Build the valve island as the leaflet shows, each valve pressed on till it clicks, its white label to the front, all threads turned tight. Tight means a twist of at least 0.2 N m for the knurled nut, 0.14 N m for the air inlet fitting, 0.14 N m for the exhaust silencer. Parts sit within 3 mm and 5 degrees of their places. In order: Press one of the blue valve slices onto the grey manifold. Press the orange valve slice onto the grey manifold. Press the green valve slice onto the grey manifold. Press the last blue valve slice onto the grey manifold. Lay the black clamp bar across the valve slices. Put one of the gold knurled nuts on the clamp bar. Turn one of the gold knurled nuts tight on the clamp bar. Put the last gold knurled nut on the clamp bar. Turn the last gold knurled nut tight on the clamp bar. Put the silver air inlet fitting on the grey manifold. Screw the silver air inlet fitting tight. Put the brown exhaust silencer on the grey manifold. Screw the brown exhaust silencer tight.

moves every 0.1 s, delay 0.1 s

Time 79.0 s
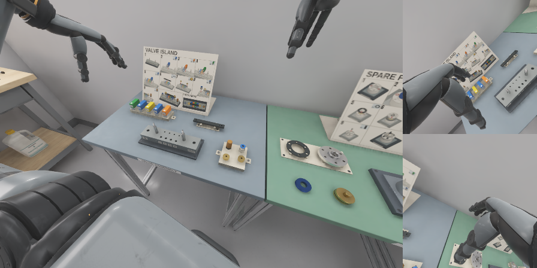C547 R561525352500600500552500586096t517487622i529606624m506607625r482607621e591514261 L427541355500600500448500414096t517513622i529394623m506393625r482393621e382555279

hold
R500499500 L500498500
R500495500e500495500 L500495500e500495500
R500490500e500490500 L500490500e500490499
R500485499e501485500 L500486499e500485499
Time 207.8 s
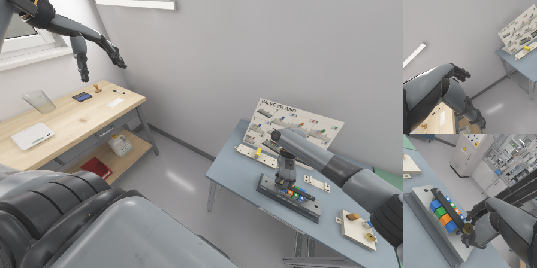C547 R593652316501600501478501402032t517522623i526571624m506571624r487540567e598573259 L426541355500600500448500415096t517513622i529394623m506393625r482393621e382555279

R500500500500502500500t500503500i500496500m500496500
R500500500500503500500t500504500
R500500500500503500500i500496500m500496500
Rt500503500i500496500m500496500
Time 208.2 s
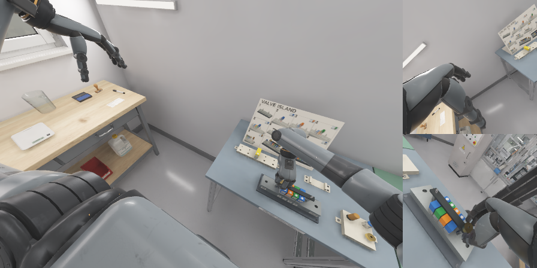C547 R593652316501600501476501403026t517525623i525568624m506568624r487540567e598574259 L427541355500600500448500415096t517513622i529394623m506393625r482393621e382555279

Rt500503500i500496500m500496500
Rt500503500i500496500m500496500
Rt500498500i500501500m500498500
Rt501512497i500494498m500495498r500500499
Rt503527491i499487496m500489495r500500497
Rt504531488i499484495m500486494
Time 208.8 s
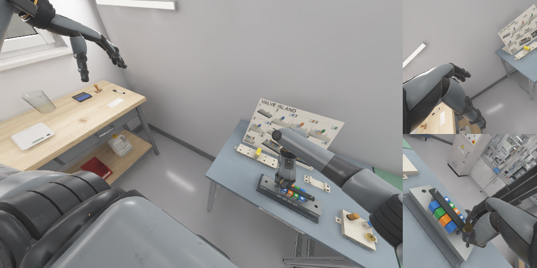C547 R593652316501600501475501403021t517527623i525565624m506563624r487540567e598574259 L427541355500600500448500415096t517513622i529394623m506393625r482393621e382555279

Rt503524491i499487496m500489495r500500497
Rt504524492i499486496m500488495r500500497
R500499499500501500500t505529488i499483494m500485493r500500497
R500499499500507500500t505529489i499484495m500486494r500500497e502497499
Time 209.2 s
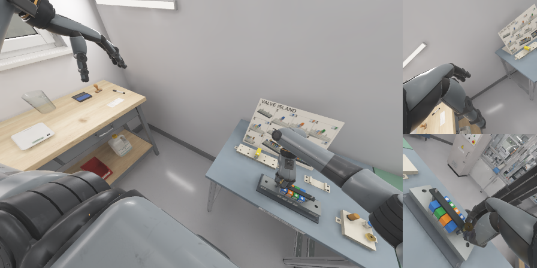C547 R593652316501600501475501403018t516529623i525564624m506563624r487540563e598574259 L426541355500600500448500415096t517513622i529394623m506393625r482393621e382555279

R501500500500514501500t504527490i499486495m500488495r500500497
R501500500500517501500t505530488i499484495m500486494
R500499499500517500500t507533485i499482493m500484492r500501498
R500500500500511500500t508535484m500482491
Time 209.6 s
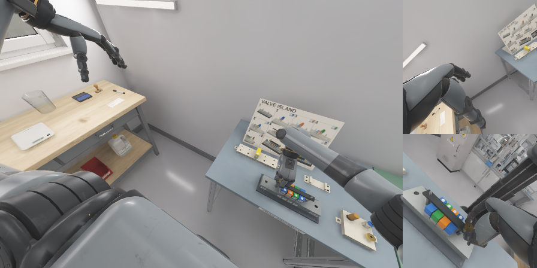C547 R594652316501600501459501409018t514529623i525563624m506563624r487540559e599573258 L426541355500600500448500415096t517513622i529394623m506393625r482393621e382555279

Rr500501499
R499499500r500501499
hold
hold
